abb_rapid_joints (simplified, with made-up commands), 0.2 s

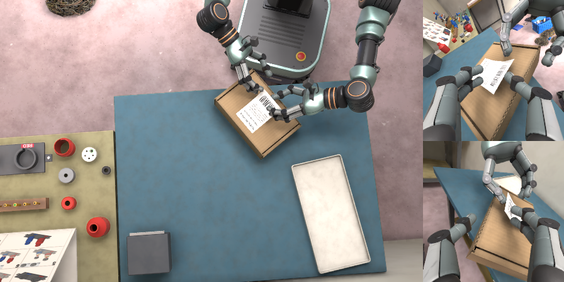R joints 2 2 104 57 -69 1, 538 -65 961, 49 77 -41, 85 -30 44, 60, tips 0 -39 145, 12 38 147, -12 38 147. L joints 27 -7 76 53 -83 -12, 604 -15 978, 20 -86 -47, -90 3 -43, 37, tips 0 28 146, 12 -26 147, -12 -26 147. Torso joints 771. Base. Camera 929 -120 2161, -15 -4 -99, -25 97 0
T_ROB_R: MoveAbsJ [1.8,1.7,104.1,57.4,-68.8,0.7], v10, fine, tool0;
T_ROB_R: g_MoveTo 59.8;
T_ROB_R: Set_thumb [0.0,-39.0,145.5];
T_ROB_R: Set_index [11.5,37.7,146.6];
T_ROB_R: Set_middle [-11.5,38.1,146.9];
T_ROB_L: MoveAbsJ [26.9,-6.8,75.6,53.0,-83.3,-11.5], v10, fine, tool0;
T_ROB_L: g_MoveTo 36.6;
T_ROB_L: Set_thumb [0.0,27.9,145.7];
T_ROB_L: Set_index [11.5,-25.7,146.8];
T_ROB_L: Set_middle [-11.5,-26.0,146.5];
Set_torso [770.8];
Set_base [0.0,0.0,0.0];

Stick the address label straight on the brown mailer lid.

T_ROB_R: MoveAbsJ [2.0,1.3,103.7,57.0,-68.7,0.4], v20, fine, tool0;
T_ROB_R: g_MoveTo 60.1;
T_ROB_R: Set_thumb [0.0,-39.2,145.5];
T_ROB_R: Set_index [11.5,37.2,146.6];
T_ROB_R: Set_middle [-11.5,38.6,146.9];
T_ROB_L: MoveAbsJ [26.7,-6.8,75.5,53.1,-83.1,-11.8], v20, fine, tool0;
T_ROB_L: g_MoveTo 36.7;
T_ROB_L: Set_thumb [0.0,27.9,145.9];
T_ROB_L: Set_index [11.5,-25.4,147.1];
T_ROB_L: Set_middle [-11.5,-26.1,146.5];
Set_base [0.1,-0.1,0.0];
